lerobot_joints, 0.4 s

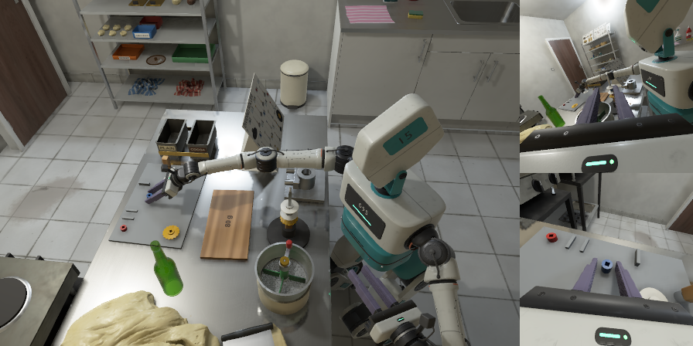R joints 88 34 -87 19 -109 38 21, 787 -585 29, 71 -36 -60, -46 -89 0, 43. L joints 50 57 0 98 -33 89 -46, 361 230 328, -5 -100 -7, -98 6 -18, 32. Torso joints 198. Base. Camera 781 549 1210, -29 -63 -72, -90 44 -3
{"right_j1.pos": 87.6, "right_j2.pos": 33.8, "right_j3.pos": -86.8, "right_j4.pos": 19.3, "right_j5.pos": -109.1, "right_j6.pos": 37.6, "right_j7.pos": 21.3, "right_grip.pos": 34, "left_j1.pos": 49.7, "left_j2.pos": 57.5, "left_j3.pos": 0.3, "left_j4.pos": 97.6, "left_j5.pos": -32.6, "left_j6.pos": 88.8, "left_j7.pos": -46.2, "left_grip.pos": 25, "t1.pos": 198.1, "forward.pos": 0.0, "left.pos": 0.0, "turn_left.pos": 0.0}

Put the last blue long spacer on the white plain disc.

{"right_j1.pos": 87.5, "right_j2.pos": 33.9, "right_j3.pos": -86.6, "right_j4.pos": 19.3, "right_j5.pos": -108.9, "right_j6.pos": 37.5, "right_j7.pos": 20.9, "right_grip.pos": 6, "left_j1.pos": 49.7, "left_j2.pos": 57.5, "left_j3.pos": 0.3, "left_j4.pos": 97.6, "left_j5.pos": -32.6, "left_j6.pos": 88.8, "left_j7.pos": -46.2, "left_grip.pos": 25, "t1.pos": 198.1, "forward.pos": 0.0, "left.pos": 0.0, "turn_left.pos": 0.0}
